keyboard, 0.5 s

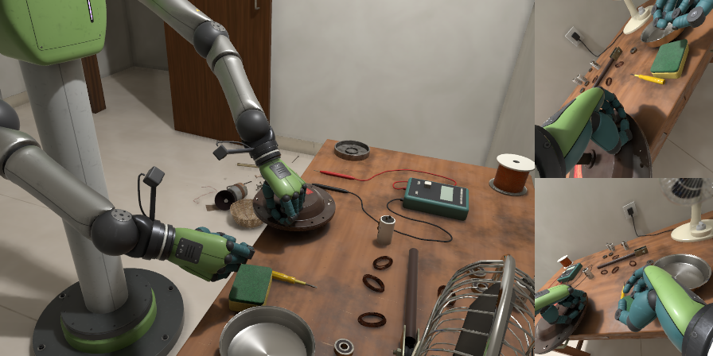R -42 497 618, 53 51 68, 80 -3 -60, 5, tips 18 33 107, 18 61 108, 6 44 74, -10 40 66, -22 39 59. L 40 554 765, 7 100 -6, -63 9 77, 0, tips 18 -35 106, 19 -55 108, 6 -44 69, -9 -40 62, -21 -39 56. Camera 1318, 1 50 87, 100 -1 0

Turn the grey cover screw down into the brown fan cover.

L> w1 q25 z7 thumb 0 9 1 index -2 -10 2 middle 0 0 2 ring 0 0 2 little 0 0 1
